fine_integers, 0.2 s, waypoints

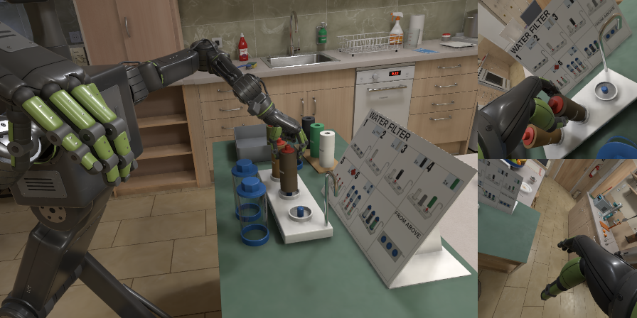R 309 -383 462, 0 0 -100, 100 0 0, 96, tips 15 -12 123, 21 106 124, 4 106 125, -13 107 122, -28 104 102. L 473 271 170, 0 -1 -100, -99 -13 0, 43, tips 15 -17 124, 24 -76 125, 6 -75 125, -10 -41 58, -21 -40 53. Base. Camera 543 -652 595, -21 88 -42, 98 19 -9
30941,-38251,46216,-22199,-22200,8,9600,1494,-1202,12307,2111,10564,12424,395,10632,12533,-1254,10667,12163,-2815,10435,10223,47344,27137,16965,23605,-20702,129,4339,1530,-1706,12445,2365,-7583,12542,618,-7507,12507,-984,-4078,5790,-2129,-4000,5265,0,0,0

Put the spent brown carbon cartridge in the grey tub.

30925,-38252,46219,-22206,-22208,2,9600,1492,-1200,12307,2113,10562,12425,393,10631,12533,-1256,10666,12164,-2816,10434,10224,47295,27089,21270,23600,-20717,130,2853,1832,-4722,11631,2177,-5961,12173,590,-6097,12017,-984,-4178,5590,-2077,-4016,5250,-3,2,-5
